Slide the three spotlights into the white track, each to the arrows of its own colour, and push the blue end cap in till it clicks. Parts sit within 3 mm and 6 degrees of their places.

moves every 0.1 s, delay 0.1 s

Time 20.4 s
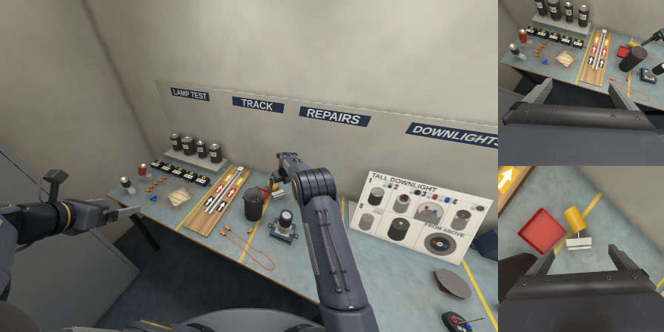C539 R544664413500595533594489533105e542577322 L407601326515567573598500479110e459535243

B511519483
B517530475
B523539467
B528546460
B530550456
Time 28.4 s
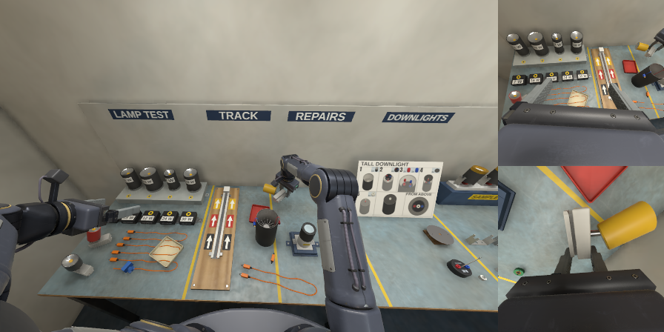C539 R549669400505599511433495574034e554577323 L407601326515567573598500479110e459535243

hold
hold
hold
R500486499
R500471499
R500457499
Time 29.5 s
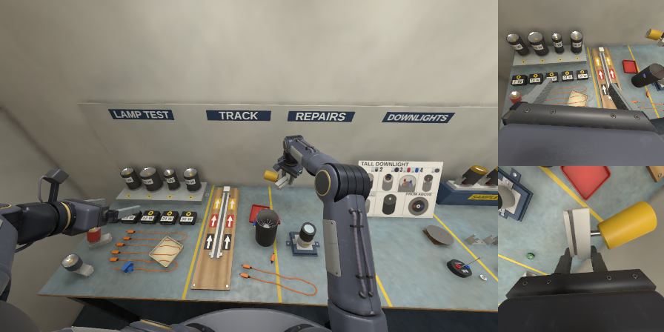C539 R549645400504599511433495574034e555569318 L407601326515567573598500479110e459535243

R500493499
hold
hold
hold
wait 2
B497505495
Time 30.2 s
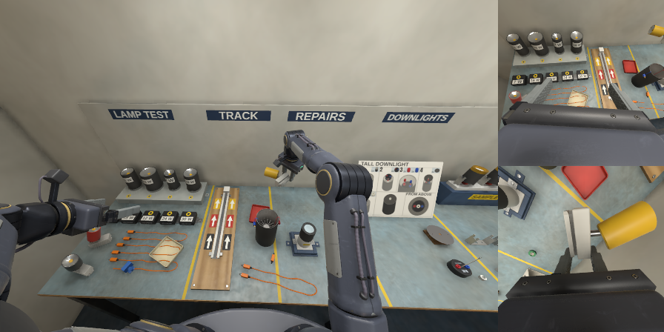C539 R549641400505599511433495574034e554568317 L407601326515567573598500479110e459535243

B493514487
B488525478
R497497498500500500500 B484536469
R497498498 B480544462
B477551455
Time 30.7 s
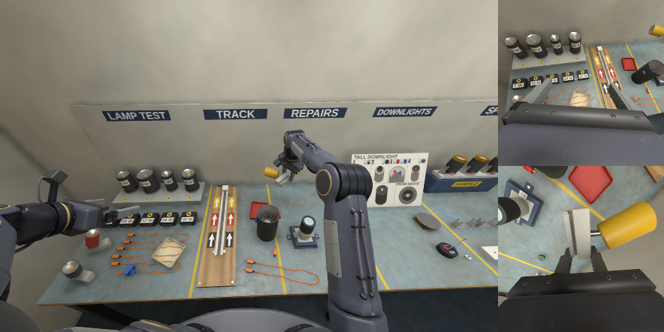C539 R548641400504599511433495574034e555568319 L406600326515567573598500479110e461535243

B475555451
B474559448
B473560447
B473559447
B474557449
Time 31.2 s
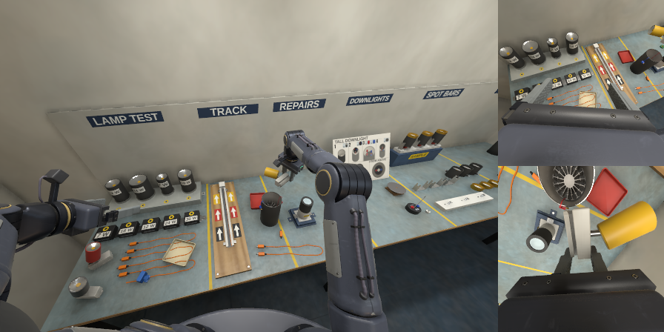C539 R549641400505599511433495574034e556568320 L407601326515567573598500479110e462535244

B476554452
B479547459
B482539465
B486531473
B491520482
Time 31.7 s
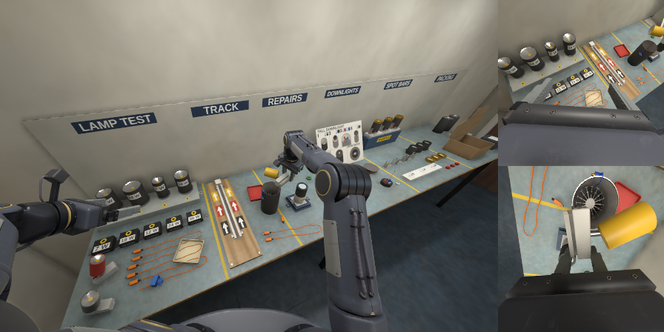C539 R549641401505599511433495574034e556568319 L407601327516567573598500479110e461535243

B495510491
hold
R502499499
hold
hold
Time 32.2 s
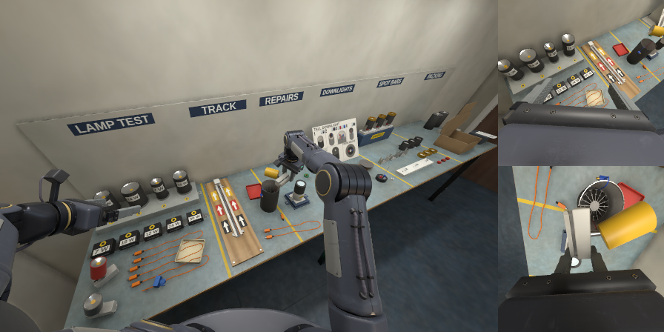C539 R549641400505599511433495574034e554568317 L407600326515567573598500479110e459535242

hold
hold
hold
R491495489500495500500
R480491479501490500500
R470491469501486500500
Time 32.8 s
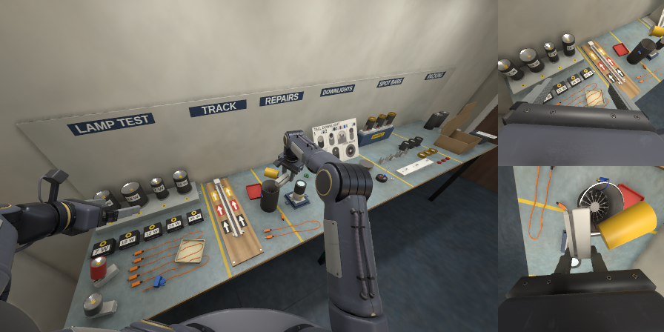C539 R547641399505599511431495572034e554567316 L407601326515567573598500479110e459535242

R464496462501483501500
R461504459501481501500
R462510460501482500500
R463518462500481500500
R464524463500481501500
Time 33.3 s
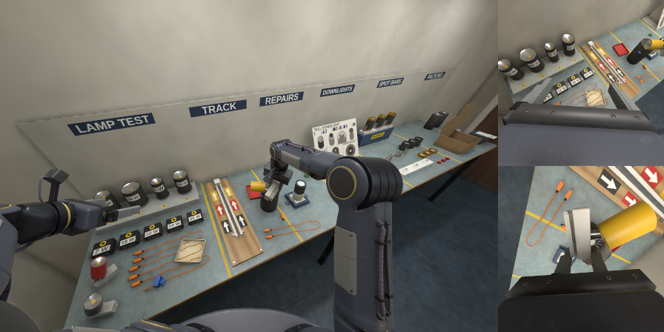C539 R529641380501599514412494548034e553554303 L407601326515567573598500479110e459535243

R467530465501481501500
R470533468501482501500
R473538470500481501500
R475541474500482501500
R478545477501482501500
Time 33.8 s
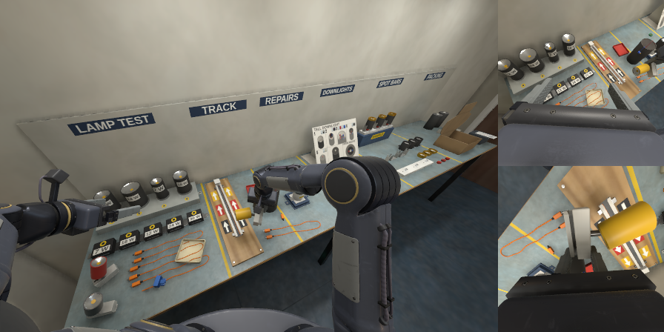C539 R512658363495599515401493514034e549553302 L407601326515567573598500479110e459535243

R481546480501482501500
R487541485501484501500
R492534490500488501500
R496522494500492501500
R498513496500495501500
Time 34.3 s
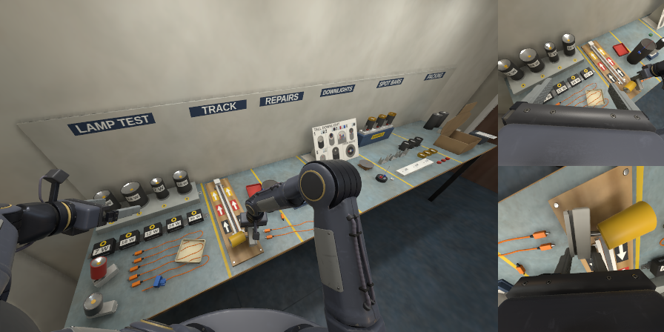C539 R503681353490599514402492484034e541561310 L407601326515567573598500479110e459535243

R500505498
R501501499500499500500
hold
hold
R500501499
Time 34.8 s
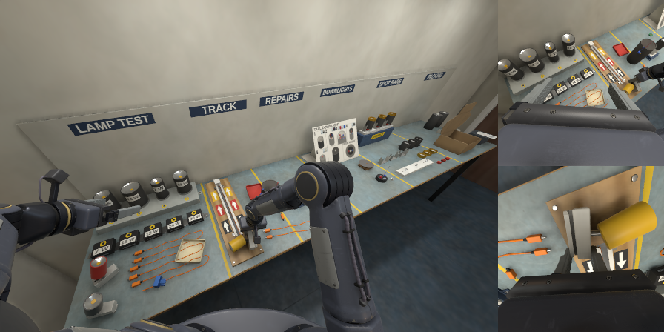C539 R502685353489598514402492479034e541563312 L407601326515567573598500479110e459535243

R500504499
R500506499
R501506499
R501505499
R501503499
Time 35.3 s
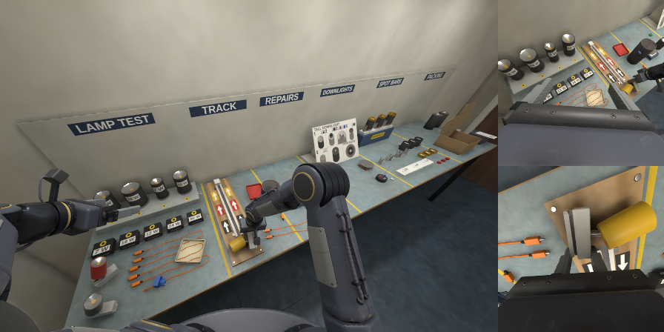C539 R502688353489598514402492479034e539565313 L407601326515567573598500479110e459535243

R500501499
hold
R500501499
hold
hold
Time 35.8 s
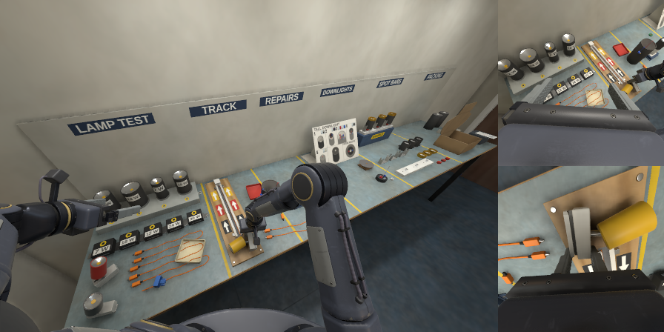C539 R502688353489599513402492479034e539566314 L407601326515567573598500479110e459535243

hold
R501501499501500501521
hold
hold
hold
R500499499500500500500
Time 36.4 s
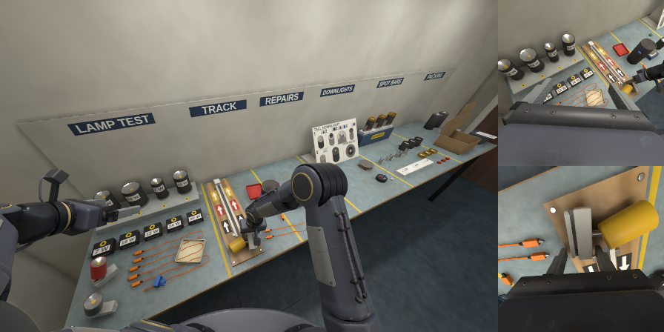C539 R502689353489598513402492479055e539566314 L407601326515567573598500479110e459535243

hold
R501492499 L506504500501501500472
R503479497 L517512501502504499500
R504464495 L529521503503507498500
R504452494 L537529505505510498500
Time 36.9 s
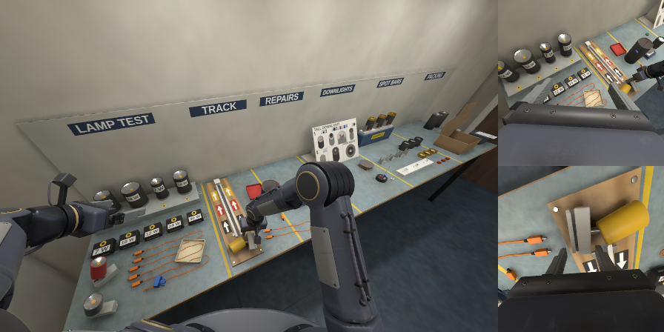C539 R503683352489598513402492480055e541563312 L411604327519565573597499476109e459535242

R506452493499503500500 L542533505504511497500
R507462494497509499500 L543534505503511497500
R510471494495515499500 L544535505502512497500
R512479494494517499500 L542534504500512498500
R516481493494518500500e511492490 L542535504498512499500
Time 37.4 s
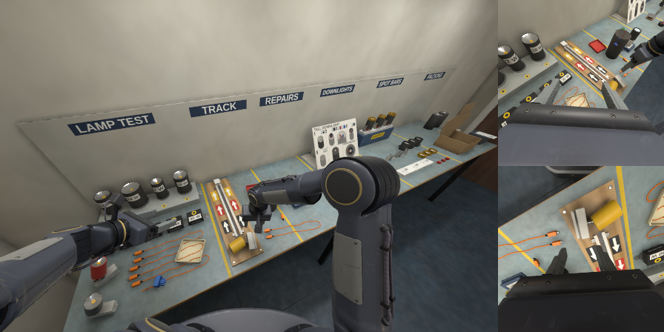C539 R507663349491599510400492495055e549552301 L433623331537560571590496456082e447535240

R517483492494518500500e513493490 L543536503496512500500
R518484492494518500500 L542536503494512501500
R519484492494519501500 L542537503493512502500
R518485493495518501500 L539536502492512504500
R518486493495517501500 L538536501490512506500
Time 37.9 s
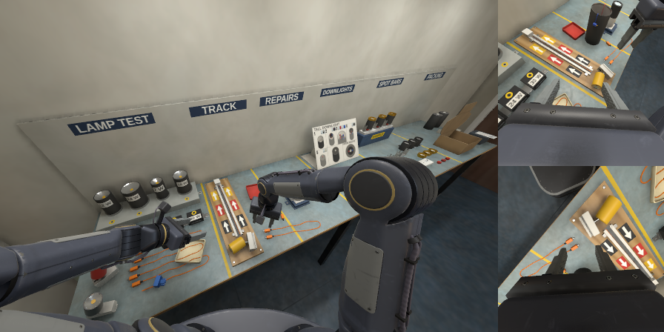C539 R516654346493600502405492530055e555547295 L456643333551566555578492438082e421541251

R517487493495516502500 L535534502490510507500e475522551
R516488493495515502500 L531530502491509508500e497514551
R515490494496514502500 L527527501492508508500e516506547
R515489494496514502500 L526527501492508509500e530502547
R515489493496514502500 L525529501492508510500e540502546
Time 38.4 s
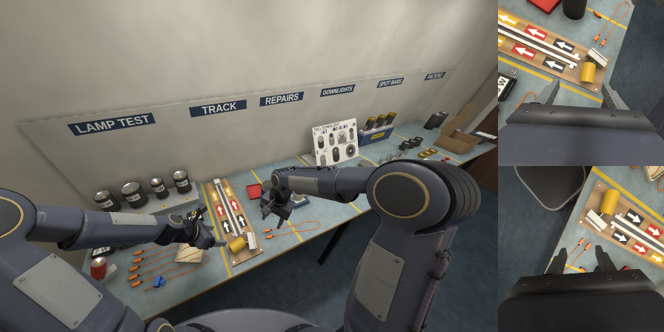C539 R524648343489599496418493556055e561545289 L473660335549581533566490426082e411550277

R516489493496515503500 L524528501493507511500e546502541
R517488493496516504500 L521526501494506510500e547503534
R518486493496517504500 L516522501495506509500
R518486493496518504500 L510515500497504506500
R518487494496518504500 L505508500499502504500
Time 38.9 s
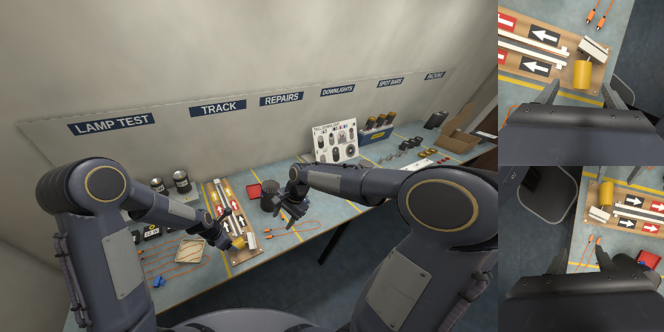C539 R533641339481598493438494578055e567542282 L483674336537591517558492419082e433552297

R518486493496519504500
R518487493497518505500 L500501499
R518487493498518505500 L500500499
R519487494498518505500
R519486494498518505500
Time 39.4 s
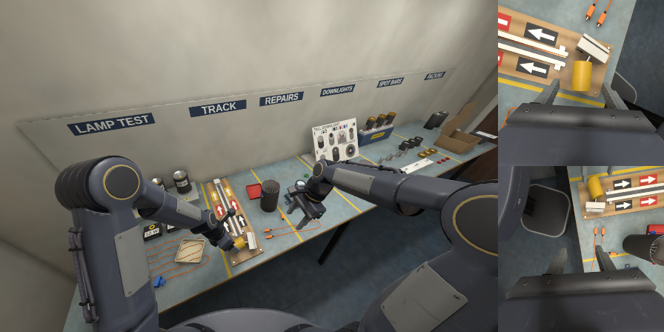C539 R543634336470595496469495595055e573541273 L484676336535592517558493419082e438552300

R518487494498518506500
R518487495499518506500
R518487495499518506500
R518486495499518506500
R518486495500518505500
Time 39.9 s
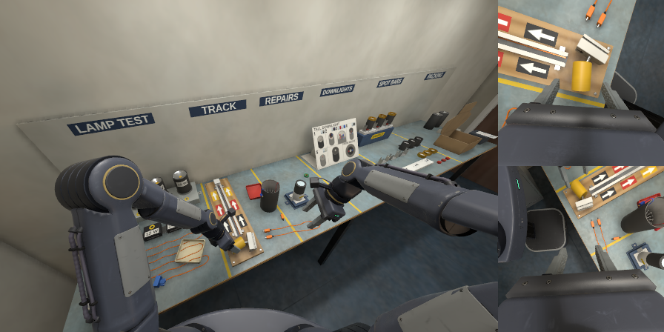C539 R553627334460591505503496600055e578540262 L484676336535592517558493419082e438552300

R519487495501518505500
R519487495501518506500
R519487496501518506500
R519487496501518505500
R520486495502518505500
